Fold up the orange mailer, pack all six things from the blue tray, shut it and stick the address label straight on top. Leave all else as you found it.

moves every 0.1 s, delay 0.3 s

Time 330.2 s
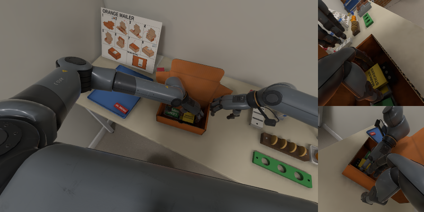C560 R572637316500600500407500536052t516513624i527581625m506582625r484581621e630554236 L542661325502600501405502532071t516498623i527412625m506411625r487459564e439577320

L500497499
L500479499501500500500e495486505
L499460500502500499500
L497452500503499499500
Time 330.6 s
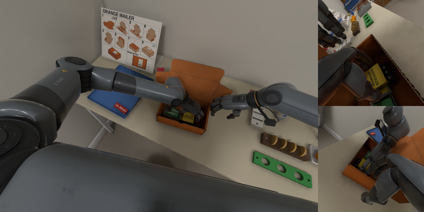C560 R572637316500600500407500536052t516513624i527581625m506582625r484581621e630554236 L542661325502600501405502532068t517496623i527412625m506411625r487460567e439577320

L492457500502497499500
L477475504500491500500
L462495507499485500500
L454504508499483500500
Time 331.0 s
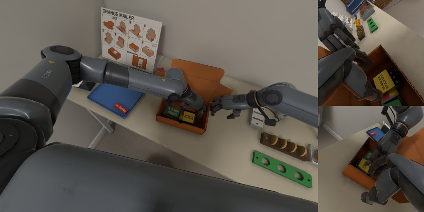C560 R572637316500600500407500536052t516513624i527581625m506582625r484581621e630554236 L540643325504600505405502530068t517496623i527412625m506411625r487460567e432567322

L452504508499482500500
L452504508498482500500
L453504508498482500500
L454504509499482501500
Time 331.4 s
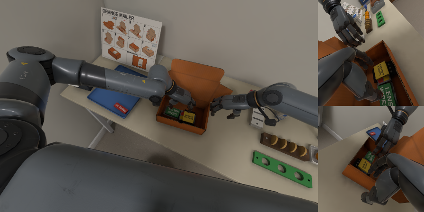C560 R572637316500600500407500536052t516513624i527581625m506582625r484581621e630554235 L522642329503600504400502506068t517496623i527412625m506411625r487460567e414566314

L454504509499482501500
L453504508499482500500
L453504508499482500500
L453504508499482500500
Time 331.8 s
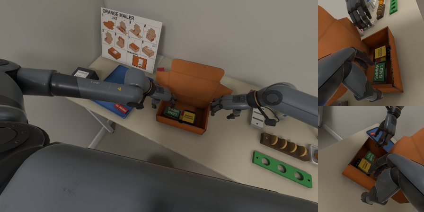C560 R572637316500600500407500536052t516513624i527581625m506582625r484581621e630554236 L502643332501600503402502479068t517496623i527412625m506411625r487460567e398564302

L453504509499482501500
L454504508499482501500
L454504508500482500500
L454504508500482500500
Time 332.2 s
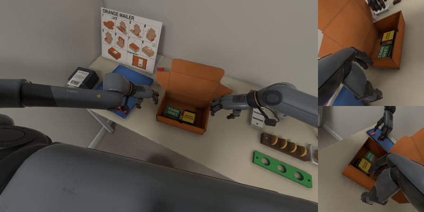C560 R572637316500600500407500536052t516513624i527581625m506582625r484581621e630554236 L482645336501600502411501454068t517496623i527412625m506411625r487460567e387559289

L453504508499482500500
L453504509499483500500
L455506509499483501500
L467517506499487501500
